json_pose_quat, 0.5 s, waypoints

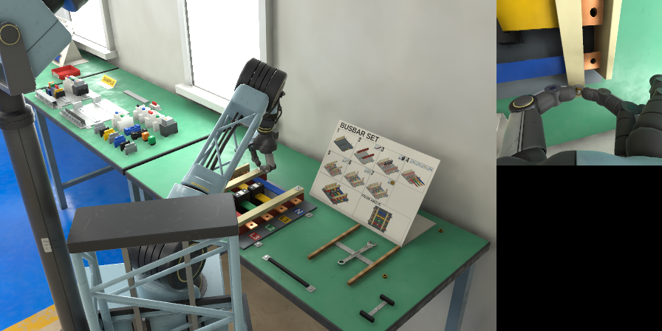R 840 -321 71, 19 9 -98, 88 43 21, 9, tips 0 -18 158, 30 121 159, 0 14 160, -30 122 159. Base. Camera -882 -93 1066, 86 -9 -49, -13 -99 -4
{"arm": {"position": [0.840, -0.321, 0.071], "rotation": [0.058, 0.526, 0.844, 0.087], "gripper": 0.009, "thumb": [0.000, -0.018, 0.158], "index": [0.030, 0.121, 0.159], "middle": [0.000, 0.014, 0.160], "ring": [-0.030, 0.122, 0.159]}, "base": [0.000, 0.000, 0.000]}

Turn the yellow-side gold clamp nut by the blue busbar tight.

{"arm": {"position": [0.841, -0.321, 0.070], "rotation": [0.059, 0.567, 0.817, 0.087], "gripper": 0.000, "thumb": [0.000, -0.014, 0.157], "index": [0.030, 0.119, 0.161], "middle": [0.000, 0.008, 0.158], "ring": [-0.030, 0.119, 0.161]}}
